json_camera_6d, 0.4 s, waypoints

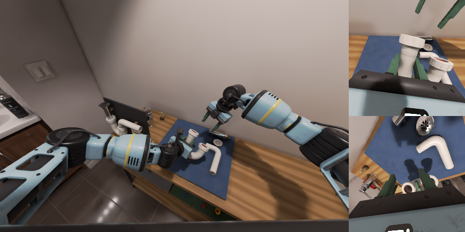R 184 46 623, -31 67 67, 56 70 -44, 61. L 81 131 623, 53 -10 84, 77 48 -43, 35. Base. Camera 1447, 0 -77 -64
{"right": {"position": [0.184, 0.046, 0.623], "rotation": [0.770, -0.238, 0.593, 0.558, 0.702, -0.443], "gripper": 0.061}, "left": {"position": [0.081, 0.131, 0.623], "rotation": [0.356, -0.873, -0.334, 0.768, 0.477, -0.427], "gripper": 0.035}, "base": [0.000, 0.000, 0.000]}

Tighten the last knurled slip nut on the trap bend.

{"right": {"position": [0.259, 0.069, 0.693], "rotation": [0.963, 0.188, 0.193, -0.030, 0.788, -0.615], "gripper": 0.061}, "left": {"position": [0.105, 0.142, 0.637], "rotation": [0.400, -0.908, -0.124, 0.799, 0.412, -0.439], "gripper": 0.025}, "base": [0.000, 0.000, 0.000]}
